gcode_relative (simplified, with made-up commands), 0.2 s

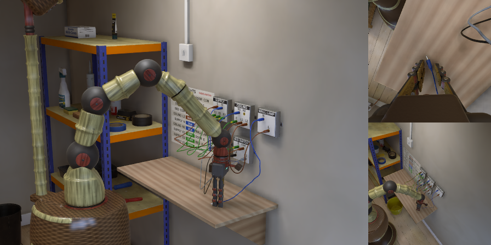R 444 -387 21, -1 2 -100, 97 23 0, 29. Base. Camera -1266 -1382 854, 80 55 -24, 57 -82 0

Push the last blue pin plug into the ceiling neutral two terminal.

G91 G1 X-0.8 Y0.6 Z-1.4 A-0.1 B-0.5 C-0.1 S19.5
